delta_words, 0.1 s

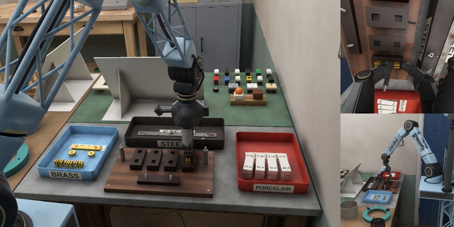R 23 640 886, 0 100 0, 13 0 99, 16, tips 0 -21 176, 30 124 157, 0 19 179, -30 124 157. Camera 686, -3 50 87, 100 6 0

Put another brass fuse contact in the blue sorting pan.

R down 2 near 3 tipaway 0 close 15t500502498i500497503m500491496r500496504
